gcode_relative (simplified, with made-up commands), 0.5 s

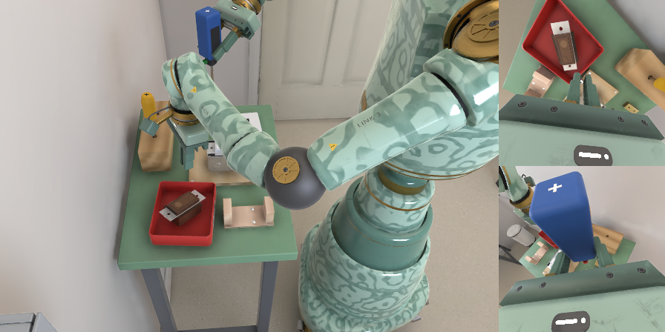R 506 -85 244, 52 68 -51, 79 -62 -3, 42. L 518 158 120, 7 8 -99, 58 -81 -2, 8. Base. Camera 323 740 769, 7 -67 -74, -99 -12 2

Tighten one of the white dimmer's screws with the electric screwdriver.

T1 G91 G1 X0.0 Y0.0 Z0.0 A0.0 B0.0 C0.0 S31.1
T2 G91 G1 X-20.0 Y-75.6 Z2.9 A-3.7 B3.0 C-18.6 S7.4
